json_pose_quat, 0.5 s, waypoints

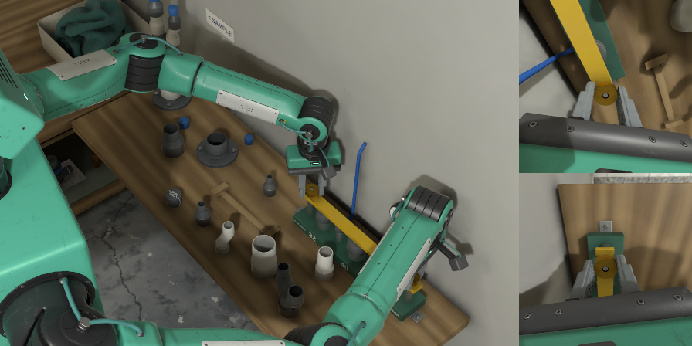R 754 -134 865, 0 1 -100, -94 -35 0, 31. L 696 166 864, 0 -1 -100, -93 37 0, 31. Base. Camera 49 -854 2190, 31 61 -73, 89 -46 -1
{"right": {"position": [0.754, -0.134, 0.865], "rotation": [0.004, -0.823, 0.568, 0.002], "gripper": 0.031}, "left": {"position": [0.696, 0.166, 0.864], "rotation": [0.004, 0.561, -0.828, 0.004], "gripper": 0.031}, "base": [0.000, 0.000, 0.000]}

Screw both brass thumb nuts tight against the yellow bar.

{"right": {"position": [0.754, -0.132, 0.864], "rotation": [0.005, -0.388, 0.922, 0.006], "gripper": 0.000}, "left": {"position": [0.696, 0.165, 0.864], "rotation": [0.002, 0.033, -0.999, 0.004], "gripper": 0.000}}
